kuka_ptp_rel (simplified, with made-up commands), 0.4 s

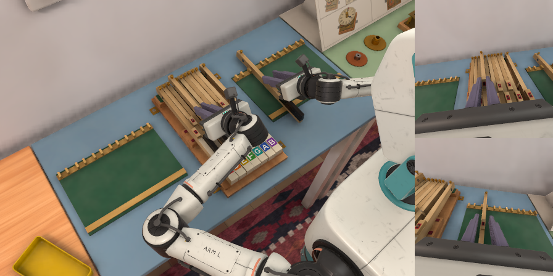R joints 48 48 -61 122 14 -81 -109, 571 -223 929, 80 -9 -59, -11 -99 0, 30. L joints 69 24 -79 110 20 -85 -103, 592 45 966, 81 -6 -58, -6 -100 1, 13. Torso joints 354. Base. Camera 72 448 1870, 41 -33 -85, -63 -78 0

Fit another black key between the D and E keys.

R: PTP_REL {A1 -0.67, A2 -0.01, A3 -0.43, A4 -0.73, A5 -0.89, A6 1.05, A7 0.35}
L: PTP_REL {A1 -0.93, A2 0.05, A3 -0.72, A4 -0.45, A5 -1.19, A6 0.87, A7 0.51}
L: GRIP(0.0)
